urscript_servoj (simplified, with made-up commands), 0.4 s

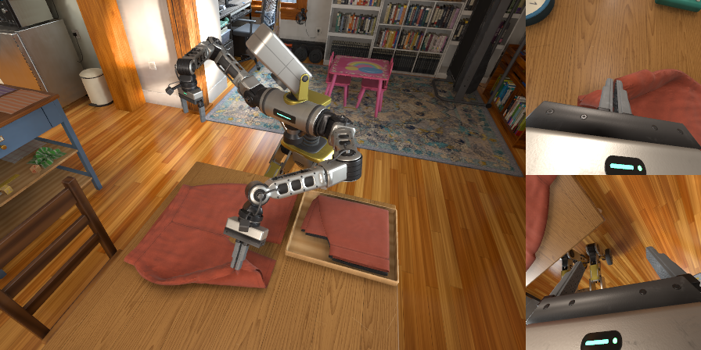R joints -4 123 23 114 127 -91 32, 331 -328 222, 0 0 -100, 1 -100 0, 110. L joints 104 37 -107 69 71 -61 56, 681 298 131, 62 18 -77, 28 -96 0, 4. Torso joints 234. Base. Camera 955 646 840, -56 -51 -66, -67 74 0
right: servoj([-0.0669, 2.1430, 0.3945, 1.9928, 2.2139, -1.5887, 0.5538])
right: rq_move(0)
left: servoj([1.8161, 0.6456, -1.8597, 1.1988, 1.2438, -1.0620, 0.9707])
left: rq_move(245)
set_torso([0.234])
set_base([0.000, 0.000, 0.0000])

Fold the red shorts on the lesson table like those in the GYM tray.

right: servoj([-0.0946, 2.1629, 0.4130, 1.9844, 2.2235, -1.5737, 0.5429])
left: servoj([1.8059, 0.6053, -1.8421, 1.1975, 1.2422, -1.0627, 0.9665])
left: rq_move(255)
set_base([0.007, 0.000, 0.0466])
